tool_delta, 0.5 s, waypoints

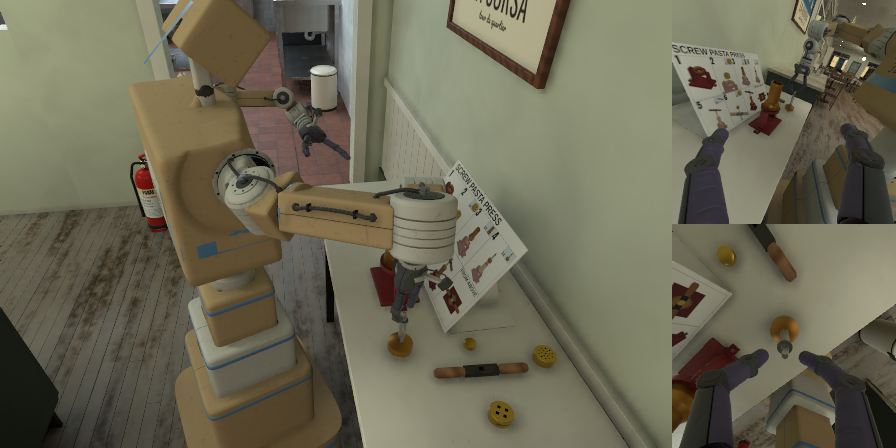R 157 738 659, 0 100 0, -59 0 -81, 34, tips 0 -26 146, 0 25 146. L -25 630 1191, 44 18 -88, -82 -33 -48, 126, tips 0 75 146, 0 -74 147. Base. Camera 886, 0 60 80, 100 0 0

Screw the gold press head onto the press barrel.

R500501544500501492502t500500500i500500501 L500500500500500500500 B500500500
